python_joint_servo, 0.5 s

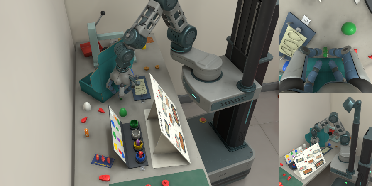R joints 62 -84 22 115 15 40 25, 498 -80 61, 11 -18 -98, 96 -22 14, 38, tips 0 -28 158, 28 0 158, 0 28 158, -28 0 158. Torso joints 485. Base. Camera 727 990 1026, -22 -71 -67, -94 33 -4
arm.servo_j([1.084, -1.466, 0.377, 2.011, 0.269, 0.702, 0.440])
arm.gripper.move(0.038)
arm.move_thumb(0.000, -0.028, 0.158)
arm.move_index(0.028, 0.000, 0.158)
arm.move_middle(0.000, 0.028, 0.158)
arm.move_ring(-0.028, 0.000, 0.158)
torso.move(0.485)
base.move(0.000, 0.000, 0.000)

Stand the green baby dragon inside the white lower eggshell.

arm.servo_j([1.084, -1.464, 0.403, 2.020, 0.260, 0.666, 0.449])
arm.gripper.move(0.026)
arm.move_thumb(0.000, -0.023, 0.157)
arm.move_index(0.023, 0.000, 0.157)
arm.move_middle(0.000, 0.022, 0.157)
arm.move_ring(-0.022, 0.000, 0.157)
